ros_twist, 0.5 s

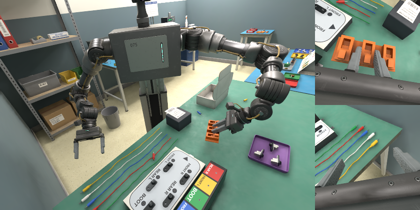R 438 -338 97, 85 7 -53, 9 -100 0, 110. L 426 269 130, -34 -66 -67, -89 46 0, 28. Base. Camera 946 -2 645, -84 2 -54, 9 99 -11

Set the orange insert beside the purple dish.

right_twist: {linear: {x: 0.000, y: 0.000, z: 0.000}, angular: {x: 0.00, y: 0.00, z: 0.00}}
right_gripper: {position: 0.110}
left_twist: {linear: {x: 0.023, y: 0.000, z: -0.177}, angular: {x: -0.01, y: 0.01, z: -0.02}}
left_gripper: {position: 0.020}
cmd_vel: {linear: {x: 0.000, y: 0.000}, angular: {z: 0.000}}
